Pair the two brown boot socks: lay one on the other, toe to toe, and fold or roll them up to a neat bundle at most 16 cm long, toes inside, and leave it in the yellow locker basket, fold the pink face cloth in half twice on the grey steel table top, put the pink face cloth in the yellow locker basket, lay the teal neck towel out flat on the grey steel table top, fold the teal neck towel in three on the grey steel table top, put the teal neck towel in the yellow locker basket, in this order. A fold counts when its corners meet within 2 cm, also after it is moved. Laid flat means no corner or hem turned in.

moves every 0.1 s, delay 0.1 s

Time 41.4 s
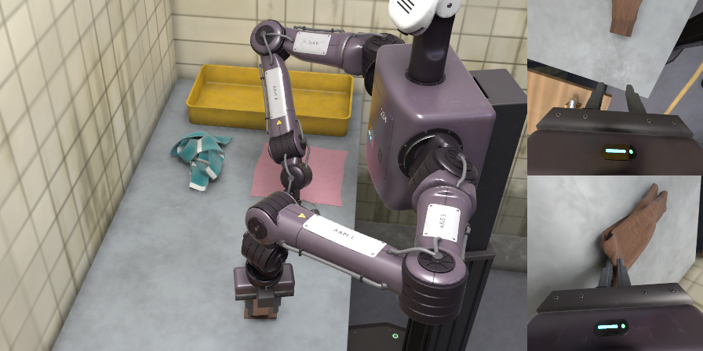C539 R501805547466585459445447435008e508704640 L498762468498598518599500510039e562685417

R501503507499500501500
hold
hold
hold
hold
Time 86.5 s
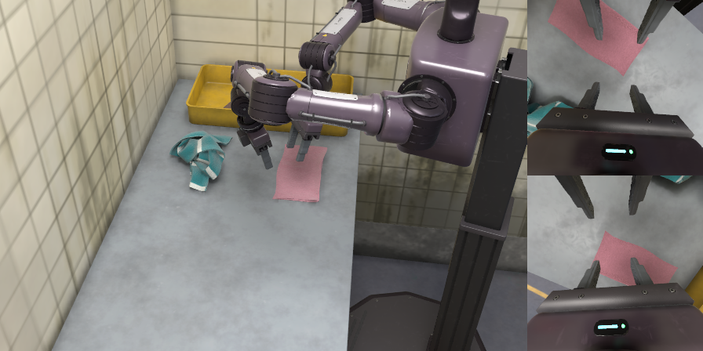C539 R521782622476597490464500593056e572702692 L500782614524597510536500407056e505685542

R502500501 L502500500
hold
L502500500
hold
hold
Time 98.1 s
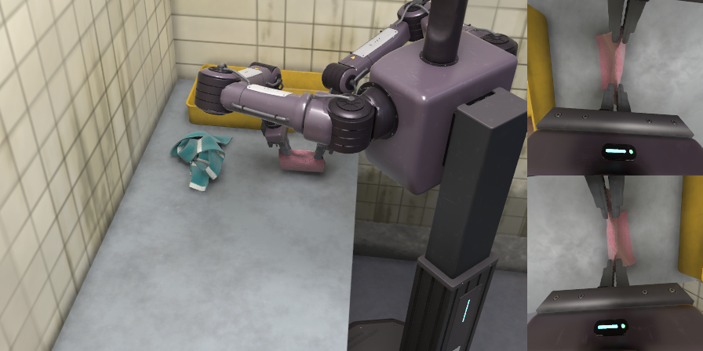C539 R538794632478595524517480596004e601703664 L517794635528595514483520403005e474694562

R498524473506500499500e468516474 L497524472506500499500
R498520478505500499500 L498520477505500499500
R499516484503500500500 L499516484
R500511489502500500518 L500511490501500500517
R501505495 L500505495501500500500
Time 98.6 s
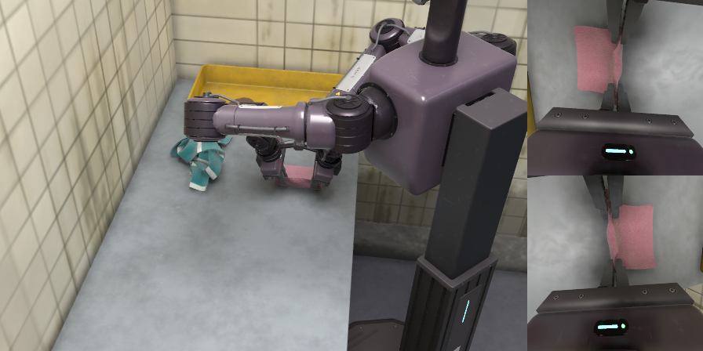C539 R535807618480592533516470594004e584710651 L514807621530592524484530406005e470701547

hold
hold
hold
hold
hold
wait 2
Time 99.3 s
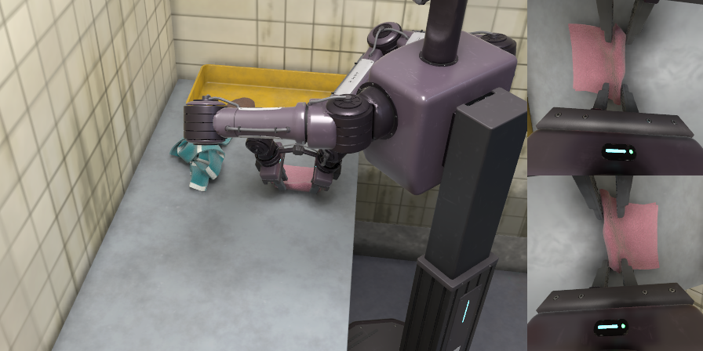C539 R535808617480592534516469594022e583711649 L514808620530592525484530406022e469701545

hold
R502499500 L502498501
hold
R502499500
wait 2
R502496498 L500496498
R503491496 L498492497
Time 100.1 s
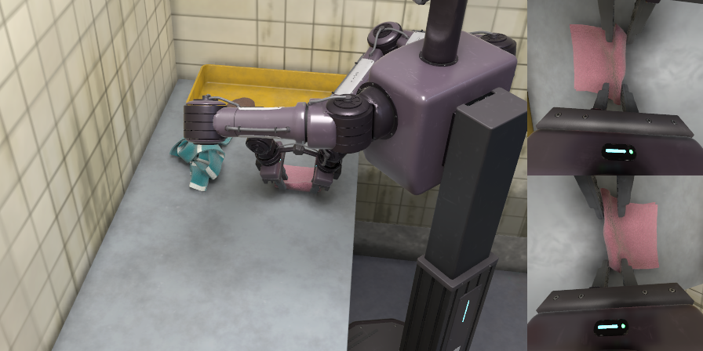C539 R535808617480592534516469594022e583711649 L514808620530592525484530406022e469701546

R504484493e494485499 L496485495
R506478491499500501500e492476497 L494479493499500500500
R510472489497500501500e496467503 L489472493497500501500
R514468490495500501505e501461507 L485468494494500501500
R515471496492500500500e512462513 L480466495491497501500
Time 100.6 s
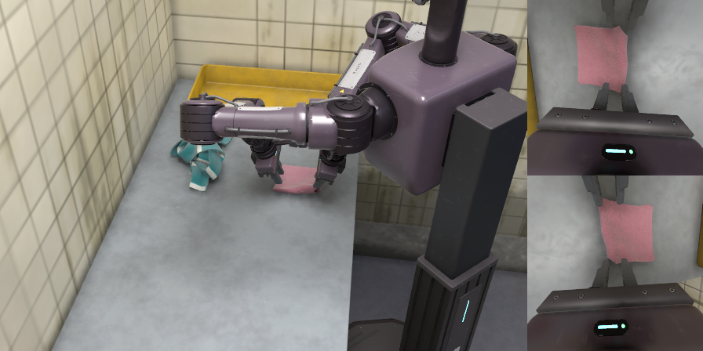C539 R538798613479593532517471594022e581701649 L510798617530593523483529406022e468696540

R512477501490501499520e520469518 L478465495490492502506
R503487508489501497500e524484520 L477465491490486502500
R493497513490500495521e521498517 L476466484490480501511
R482506518491501493500e511504509 L475467479491474502500
R476513522492501491522 L476469475492470502505
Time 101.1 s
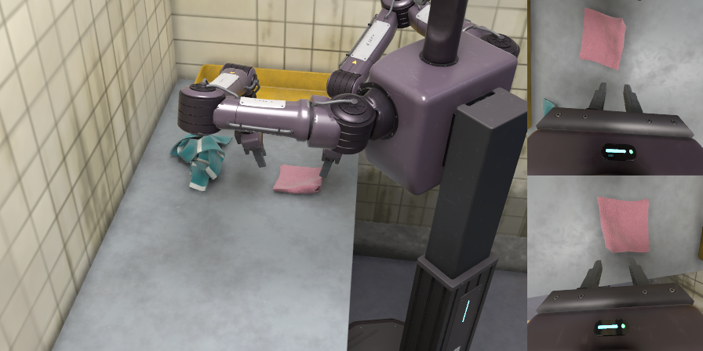C539 R540788615483597515517488598056e590688657 L497779613524596512503511401033e468687535

R476514522492501491500 L478470475494471502500
R478513520493501493511 L481473477494473502500
R484510516495500494500 L486478483495479502500
R490507512497500496500 L491484489496486501500e502492493
R495503507 L496492494498492501500
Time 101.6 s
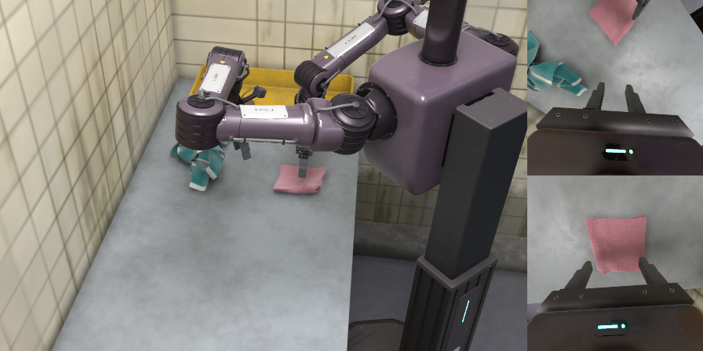C539 R528795626498600501517499599086e588693656 L485764600515598511552501415038e469684521

L500497498499498501503
R502499500500500500500
hold
L502500500500500500500
hold
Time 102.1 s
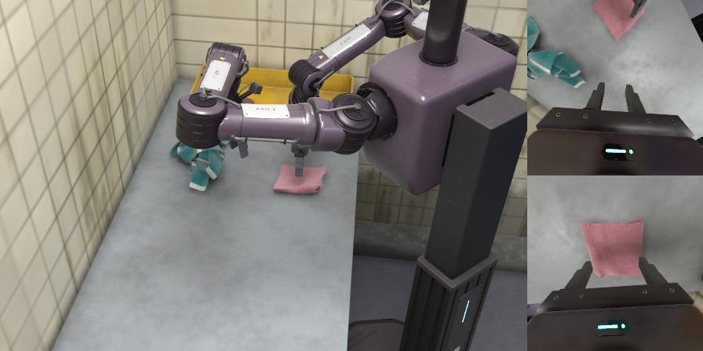C539 R526796628500600500517500599086e587694655 L484762599514599510557500418041e470682520

hold
hold
R501502500500501500500
R501507500500502500500
R501513500500503500500
R501517500500504500500
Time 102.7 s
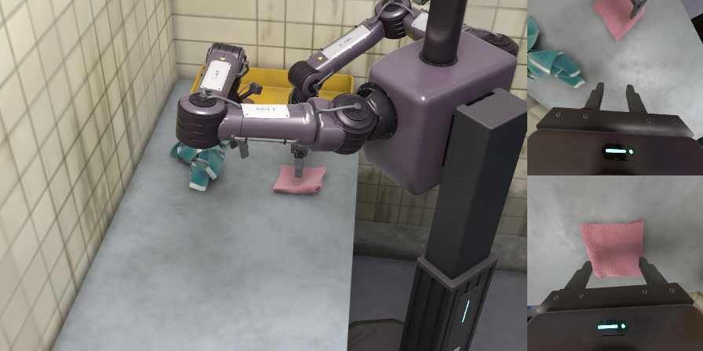C539 R526798628500600500519500598086e586695655 L484762599514599510558500418041e470682520

R502521500500505501500e496512496
R502522500500505501500
R502519500500505500500
R502514500500504500500
hold
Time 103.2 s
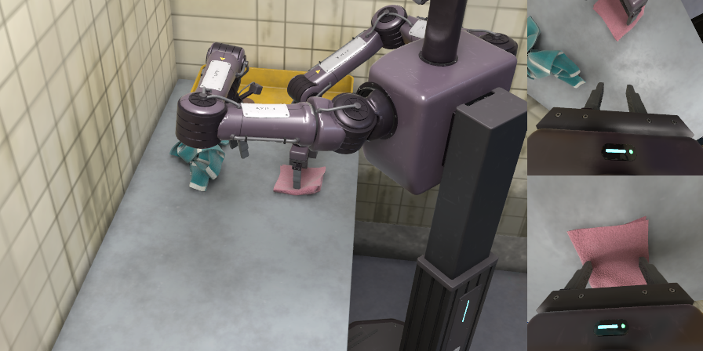C539 R526810628500600500528500596086e585703653 L484762599514599510557500418041e470682520

R501501500
R501499500500500500497
R501499500500500500496
R501499500500500500509
hold
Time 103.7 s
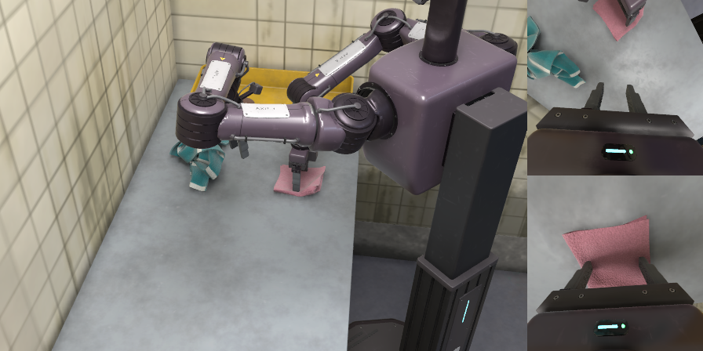C539 R526811628500600500529500596083e585703653 L484762599514599510557500418041e470682520

hold
hold
hold
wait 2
R502500499
R502501499
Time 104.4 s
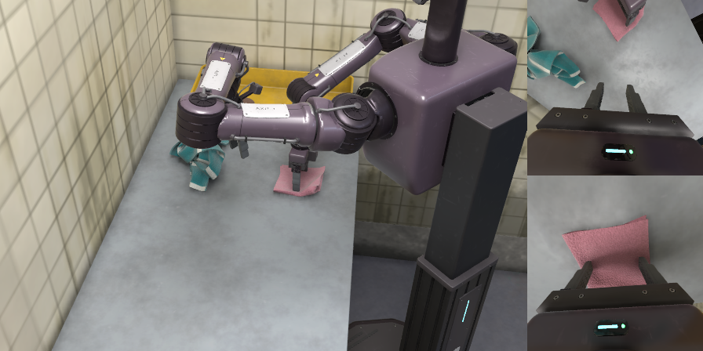C539 R526811628500600500529500596085e585703653 L484762599514599510557500418041e470682520

R501502500
R501502500
hold
hold
L501499500
hold
hold
R502502500
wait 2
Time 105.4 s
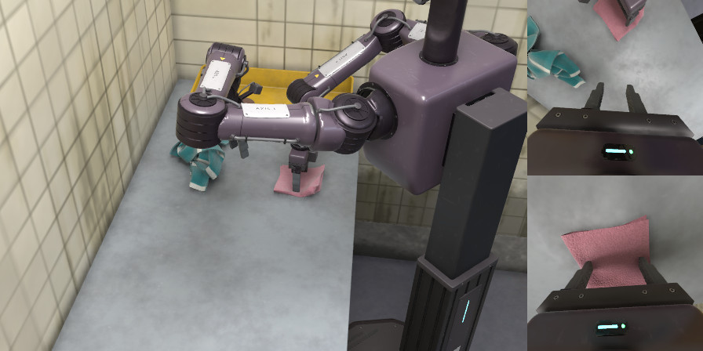C539 R526812628500600500529500596085e585704652 L484762599514599510557500418041e470682520

hold
R502502499500500501490
R502503499500500501490
R501503500499500500490
hold
R502502499
R502502499499500500490
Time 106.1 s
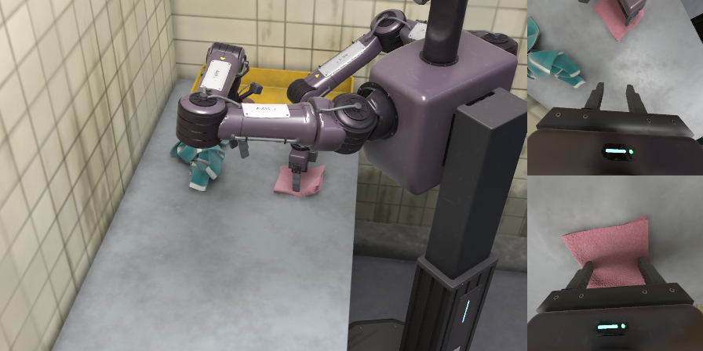C539 R526812628500600500529500596076e585704653 L484762599514599510557500418041e470682520

R502503499499500500490
R502503499500500500490
hold
R502502499499500500490
R502502499499500500490
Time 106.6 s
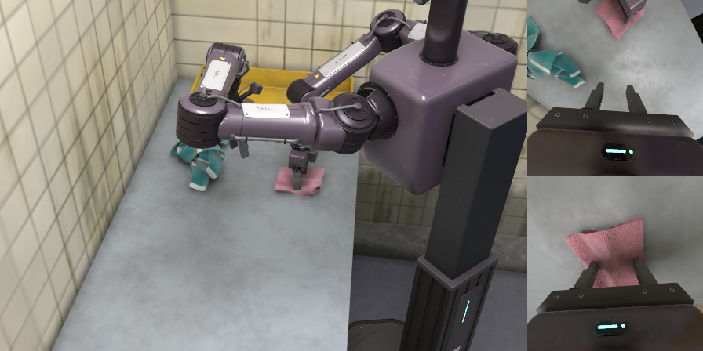C539 R526812628500600501529499596065e585704652 L484762599514599510557500418041e470682520

R502503500499500500490
R502503499499500500490
R502503499500500500490
hold
R502503499499500500490
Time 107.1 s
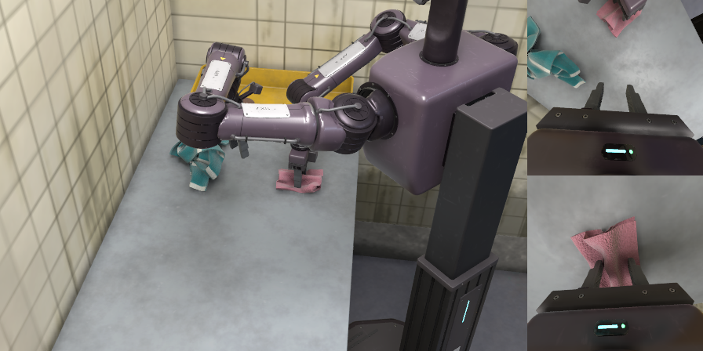C539 R526812628500600501529499596046e585704652 L484762599514599510557500418041e470682520

R502503500499500501490
R502503500499500501490
R502502499499499500490
R502503499500500500490
R502503499500500500490
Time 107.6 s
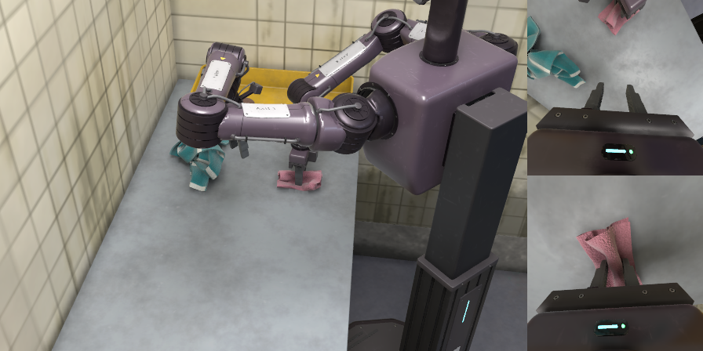C539 R526812628500600500529500596020e585704653 L484762599514599510557500418041e470682520

R502503499499500500491
R502503499499500500492
R502503500500500500494
R502503500500500500494
R502504500500500500494
hold
R502503500
hold
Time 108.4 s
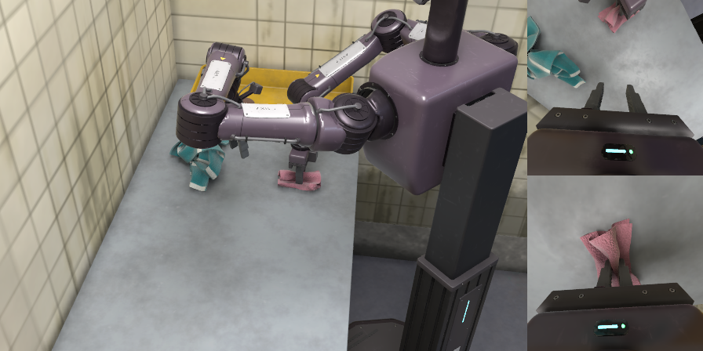C539 R526812628500600500529500596011e585704653 L484762599514599510557500418041e470682520

hold
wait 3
R502503500500500500490
hold
hold
hold
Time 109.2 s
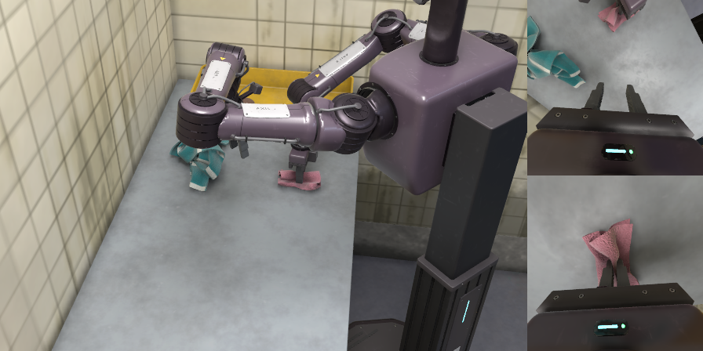C539 R526811628499600500529500596005e585704653 L484762599514599510557500418041e470682520

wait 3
R502499500
R502492500
R502481500
R502470500
R502461500
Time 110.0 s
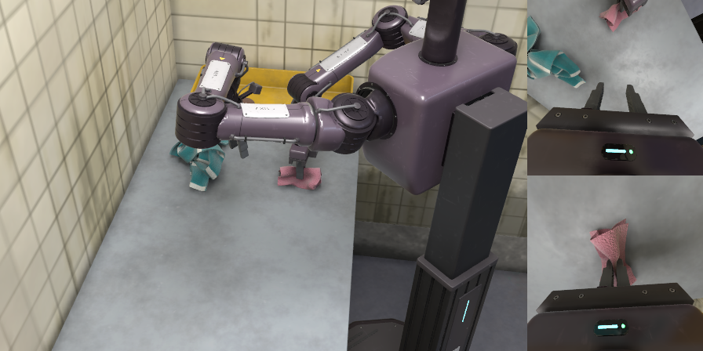C539 R526806628499600500529500596005e586702654 L484762599514599510558500418041e470682520

R502456500
R501459500500500499500e502476502
R501465499e500477499
R501474499e500484499
R501483500e500487499
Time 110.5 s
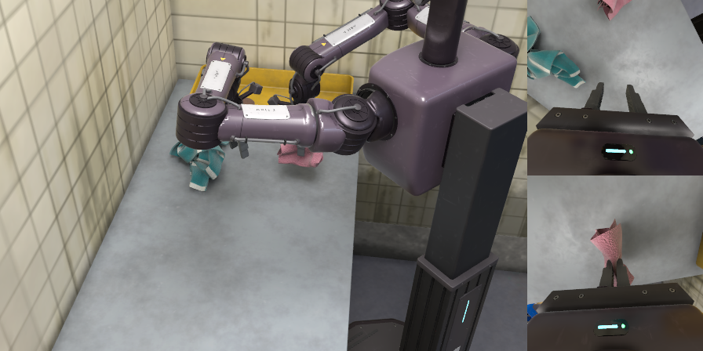C539 R526785628500600500528500596005e589689656 L484762599514599510557500418041e470683520

R502492500e499492498
hold
R501500500
hold
hold
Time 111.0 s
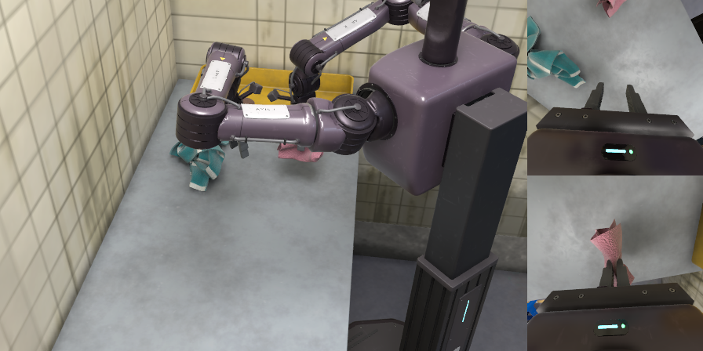C539 R526782628500600500529500596005e589685656 L484762599514599510557500418041e470683520

B500499502
B501498508
B502496518
B503494527
B504491536
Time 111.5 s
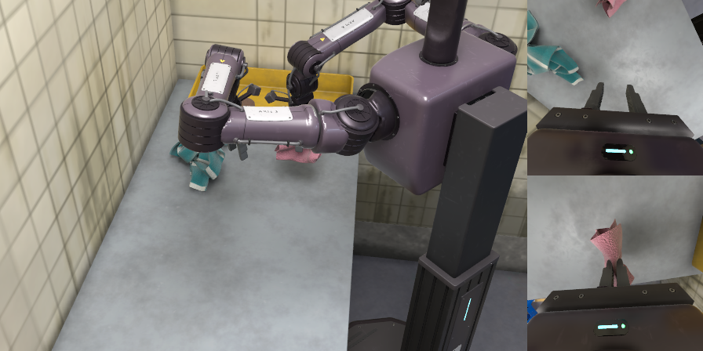C539 R524782627500600500525500597005e587686657 L483762596513599510561500420041e471683517

B505489544
B505487551
B506486557
B507485564
B508484569
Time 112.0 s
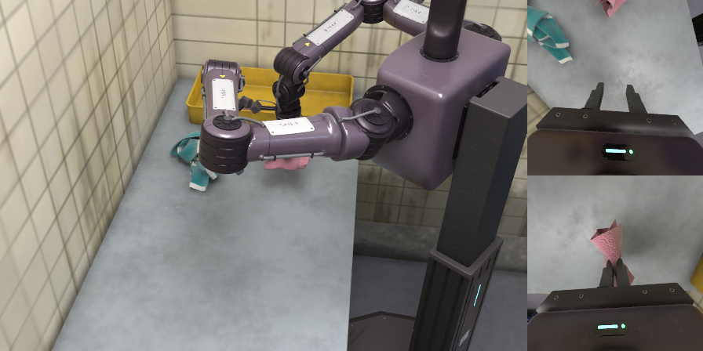C539 R514782617500600500506500600005e571686659 L480762580511599513575500433041e482683501

B509483573
B509482576
B509481579
B509481580
B510481579
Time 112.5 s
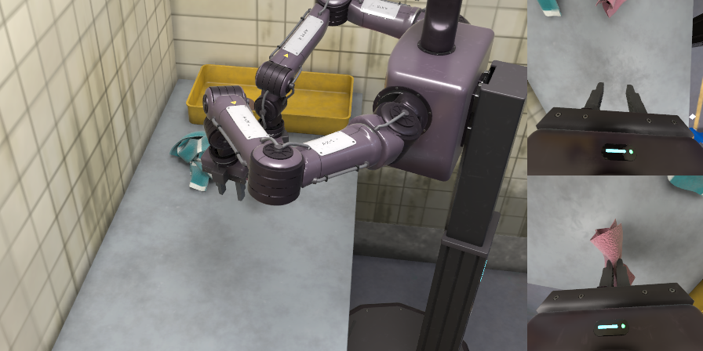C539 R503782600500600500477500597005e546686656 L481762554507599515591500458041e506683480

B509481578
B509482575
B508483572
B508484568
B507485563
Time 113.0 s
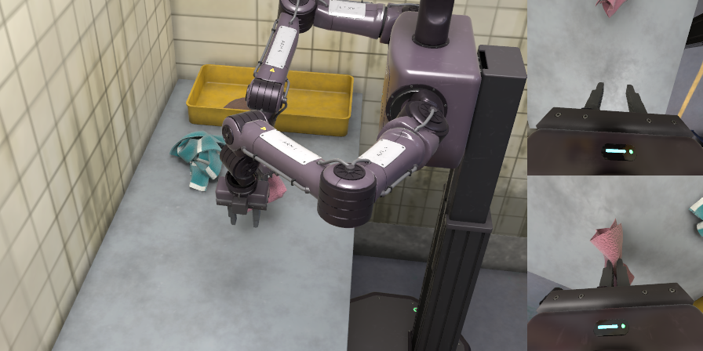C539 R498782580500600500450500587005e522686646 L490762530502599517599500486041e535683466

B507486557
B506488550
B505490542
B503492534
B502494526
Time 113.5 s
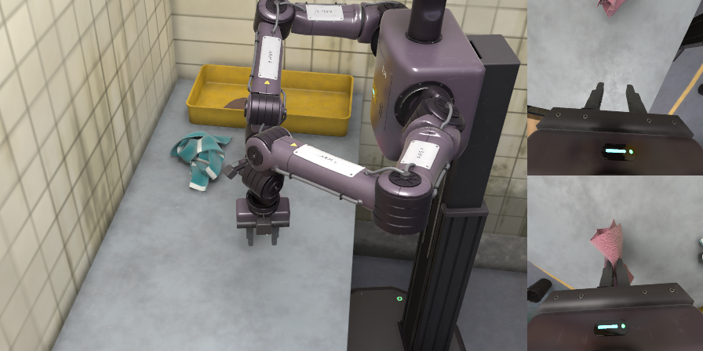C539 R497782567500600500434500575005e507686635 L499762515499599517600500506041e558683462

B502496517
hold
hold
hold
hold
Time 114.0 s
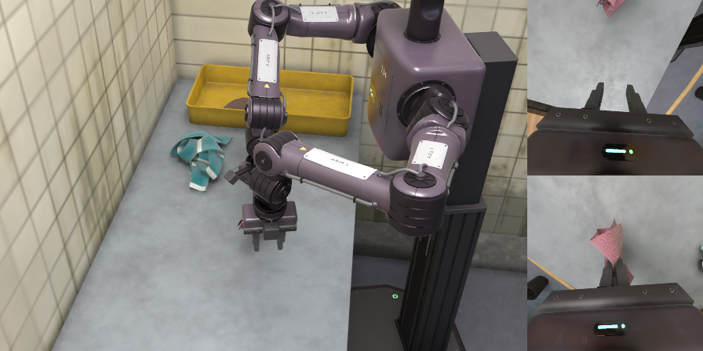C539 R497782564500600500431500572005e504686632 L501762512498599517600500510041e564683461

hold
R500499508500501500500
R499499517500502500500
R497499529500504500500
R496498541500506500500
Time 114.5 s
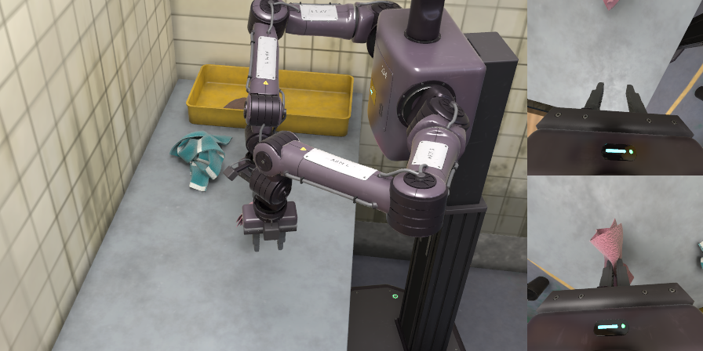C539 R497782568500600500433500574005e503686635 L502762512498599517600500510041e564683461

R495498553500507500500e501496548
R494498560500508500500e505496554
R493497562500509500500e510496555
R493498562500509500500e515497554
R493498562500508500500e520498553
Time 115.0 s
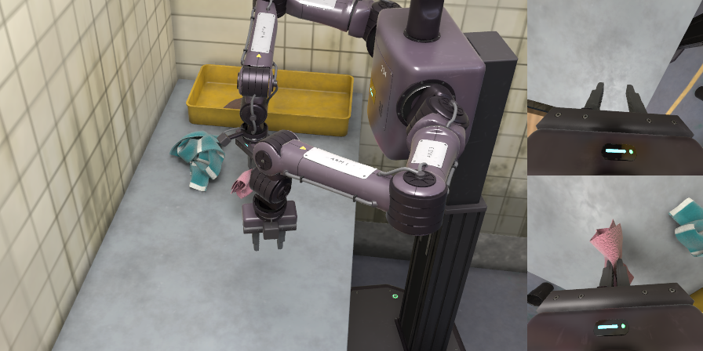C539 R493781599500600500445500584005e506684663 L502762513498599517600500510041e564682461

R493498562500509500500e524499551
R493498562500509500500e527501547
R493498562501509500500e529501542
R494499563501509500500e532501539
R493498562500509500500
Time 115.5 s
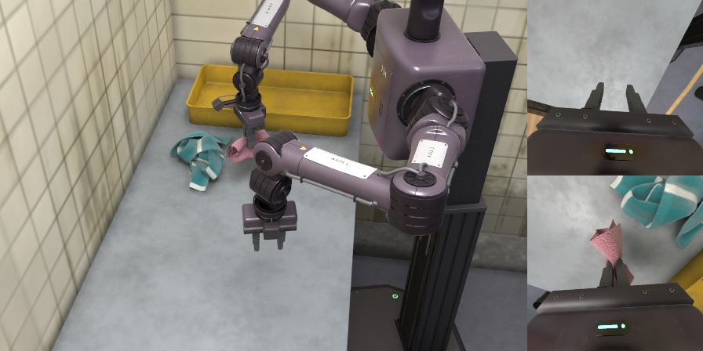C539 R489780633500600500460500592005e521683691 L502762513498599517600500510041e564683461

R493497562500509500500
R493498562501509500500
R492498562501510500500
R493498561500510500500e525504515
R493498561500509500500
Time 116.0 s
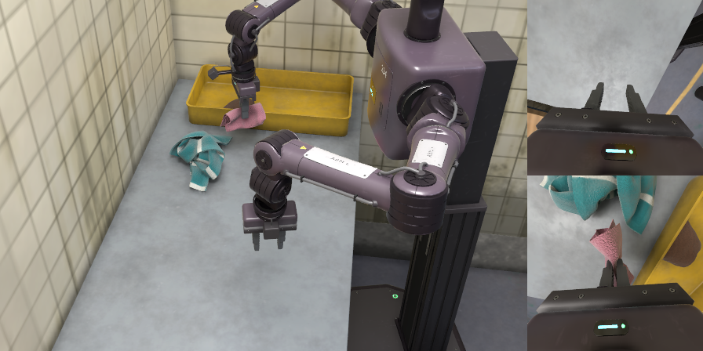C539 R485779668500600499477501597005e540687708 L502762513498599517600500510041e564683461

R493497561501509500500
R493497560501509500500
R493498559501509501500
R493498559501509501500
R493497557501509500500
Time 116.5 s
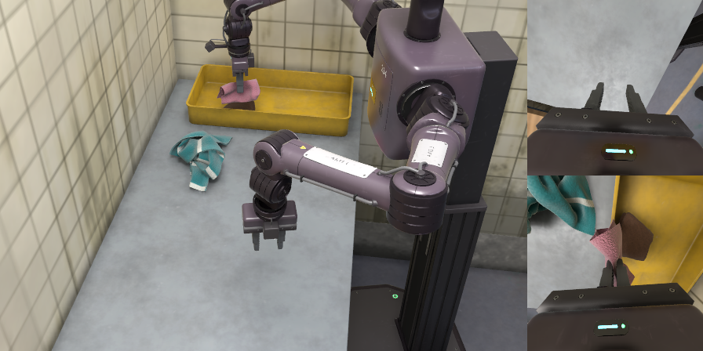C539 R481779702500600499494501600005e551690713 L502762513498599517600500510041e564683461

R493497555501509500500e491496496
R493498554501508500500e487493494
R494497551500507500500
R495497545501507500500
R496498535501506501500
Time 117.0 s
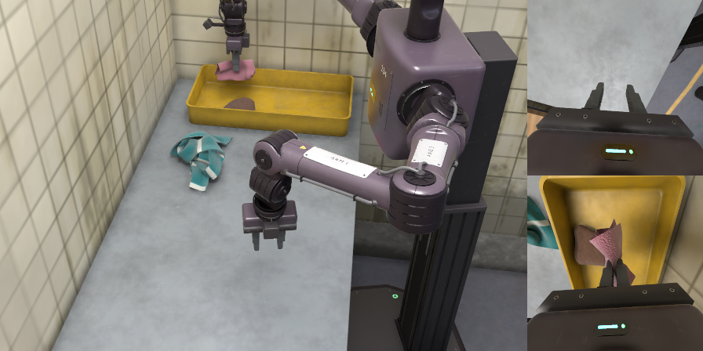C539 R477778732500600499509501600005e546689711 L501762513498599517600500510041e564683461

R498498525501505501500
R500498513
hold
hold
hold
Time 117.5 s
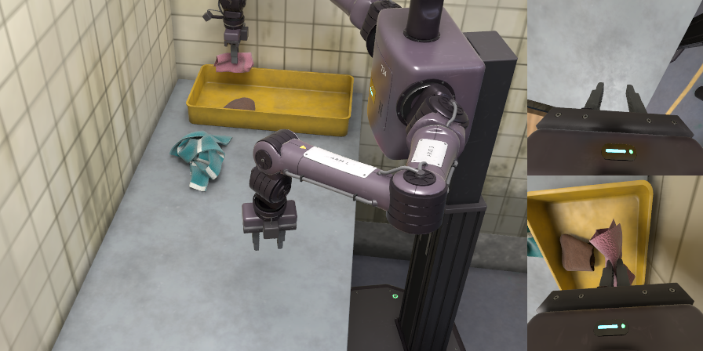C539 R476778742500600500514500599005e540689708 L502762513498599517600500510041e564683461

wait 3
R502498497
R502498496
hold
R502498499500501500500
hold
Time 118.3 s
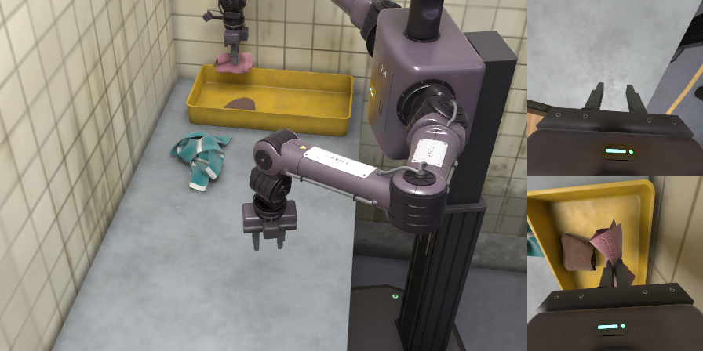C539 R476777741500600500515500599005e541689709 L502762513498599517600500510041e564683461

hold
R501504499
R502510499
R502518499
R501526499
R501532499
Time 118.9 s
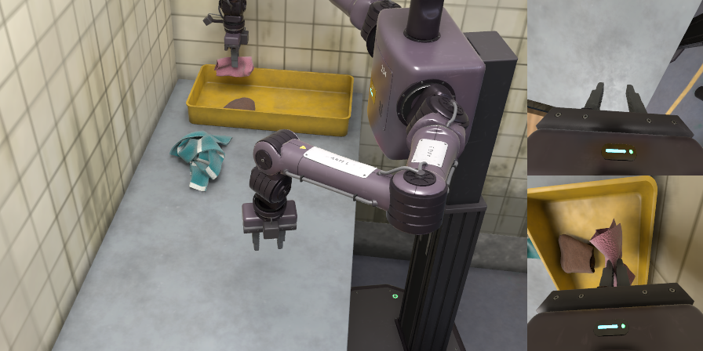C539 R476782741500600500515500599005e540691708 L502762513498599517600500510041e564683461

R501536498
R501535499
R501531499
R501526499
R501521499
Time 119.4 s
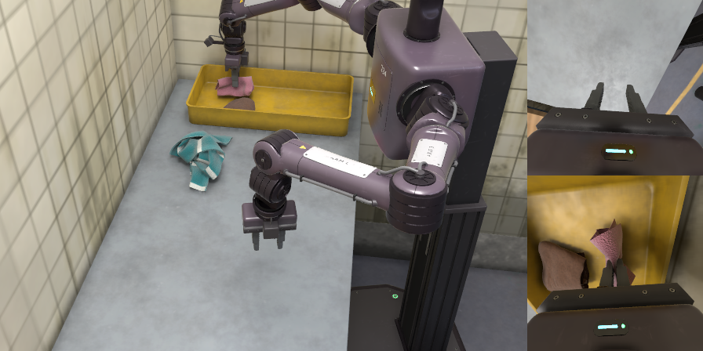C539 R476802741500600500515500599005e535700705 L501762513498599517600500510041e564683461

R502515499500500500500
R502510499
R502505498
hold
hold
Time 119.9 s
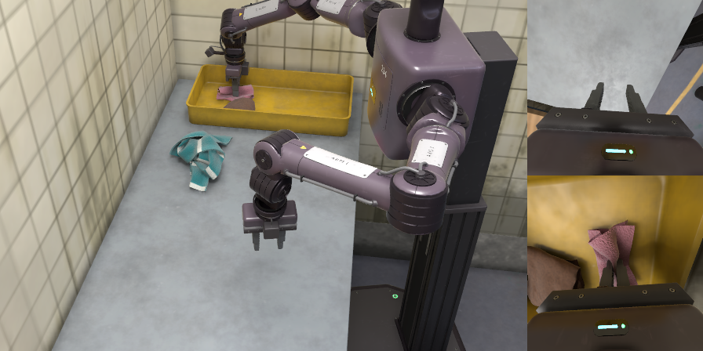C539 R476810741500600500515500599005e532705702 L502762513498599517600500510041e564683461

R501501499
hold
hold
hold
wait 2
R502501498500500500540
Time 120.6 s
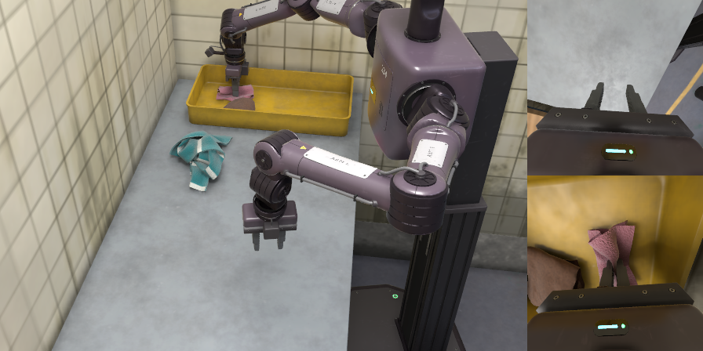C539 R476810741500600500515500599005e532705702 L502762513498599517600500510041e564683461

R502501499500500500540
R501501499499500500540
R501501498500500500540
R502501499500500500540
R503500500500500500540
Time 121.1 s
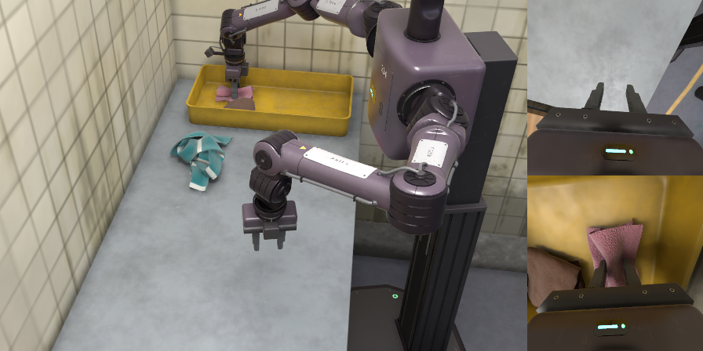C539 R476810741500600500514500599037e532705702 L502762513498599517600500510041e564683461

R502500500500500500540
R502501500500500500537
hold
hold
hold
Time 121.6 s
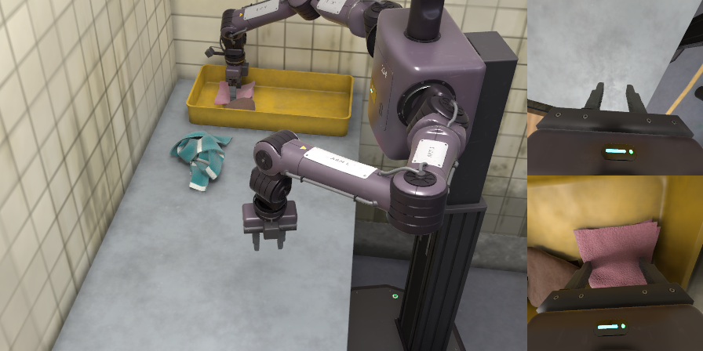C539 R476810741499600501514500599087e533705703 L502762513498599517600500510041e564683461

R502500500
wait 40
R502495499
R502488499
R502477499
R502466499
R502458499
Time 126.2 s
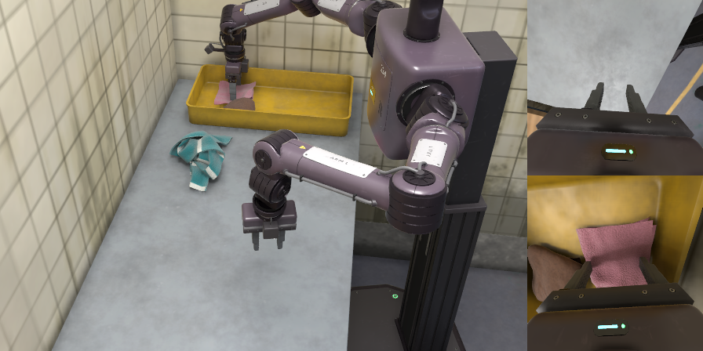C539 R476805741500600500514500599087e535702704 L501762513498599516600500510041e564683461

R502455497500498499500
R501461494500493499500
R500470489500487500500
R500482483499480500500
R500491479499473500500e503492501
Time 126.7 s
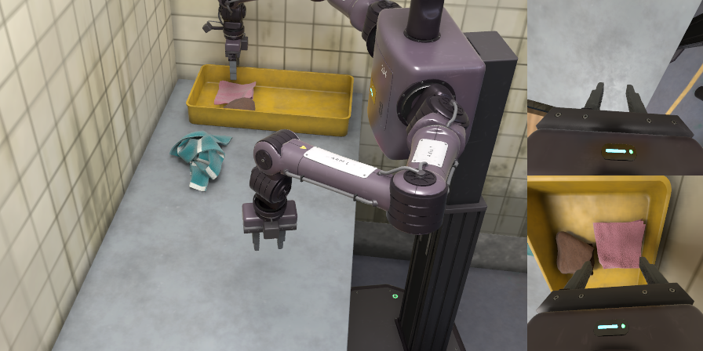C539 R476784739500600500504500600087e541692709 L502762513498599517600500510041e564683461

R499497476500469500500e501492500
R499499474500468500495
R499500474500467500500
R499500474500467500487
R499499474500467500500
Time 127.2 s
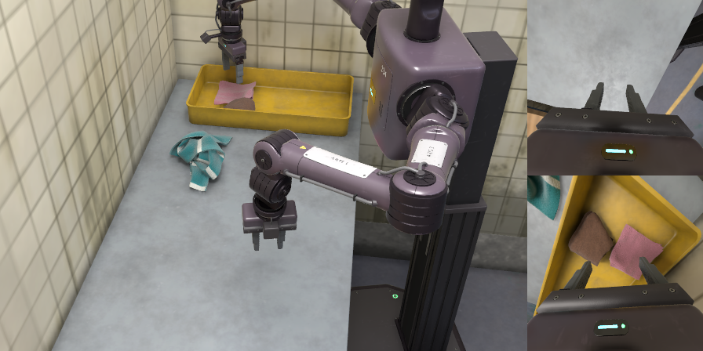C539 R475783726500600499448501585087e543689710 L502762513498599517600500510041e564683461

R499499474500467500481
R499499474500467500500
R499498474499467500491
R499498474499468500500
R499499475500468501492
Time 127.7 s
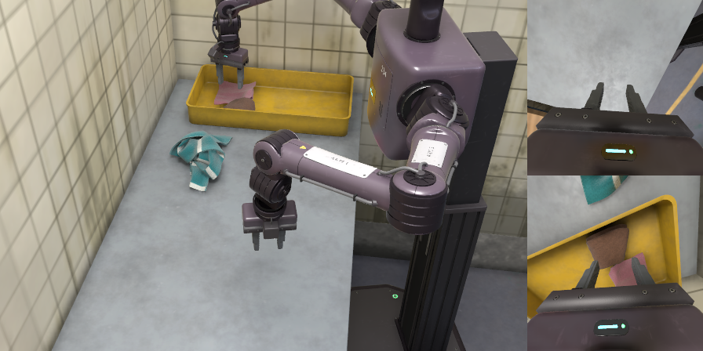C539 R473783712501600499407501537057e543688710 L502762513498599517600500510041e564683461

R498499475500467501500
R499499474500467500491
R499499474500467500500
R499500475499467500495
R499503475499467500500
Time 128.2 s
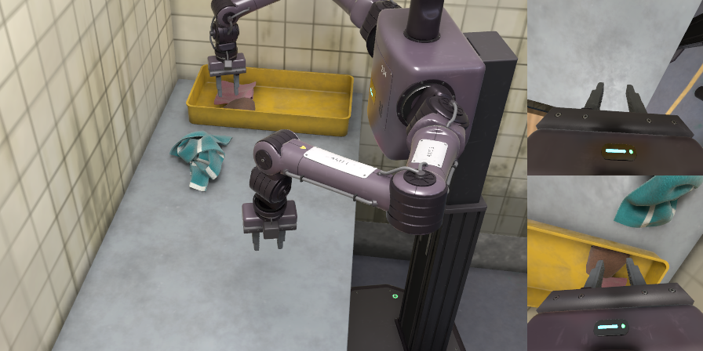C539 R472783698500600500403500475040e540687708 L502762513498599517600500510041e564683461

R500507475500467500500
R499511474500467500500
R499515474500467500500e486505491
R499517476499469501500e487511492
R499517479499472501500e489510493
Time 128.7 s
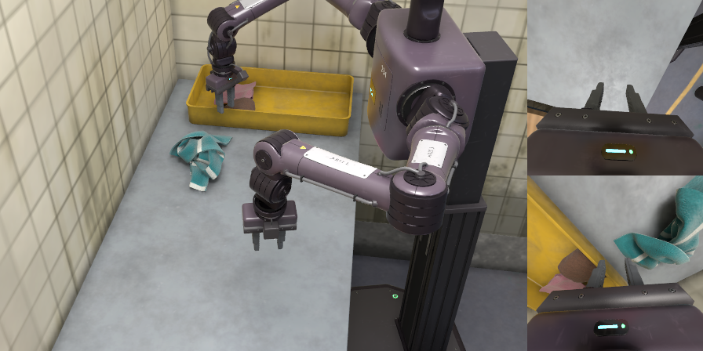C539 R470788684501600500438500422035e534687704 L502762513498599517600500510041e564683461

R499514484500478501500
R501509488500485500500
R501503493500492500500
hold
R501499500
